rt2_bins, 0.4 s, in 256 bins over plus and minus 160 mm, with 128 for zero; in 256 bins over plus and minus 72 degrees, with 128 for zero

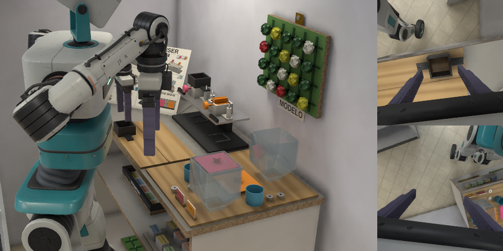R 301 -345 380, 0 0 -100, 0 100 0, 128. L 116 483 93, 0 0 -100, -41 91 0, 93. Base. Camera 403 -1470 908, -1 92 -40, 100 2 2

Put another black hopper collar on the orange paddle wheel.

0 128 128 128 128 128 128 0 127 128 113 128 129 129 70 128 128 128
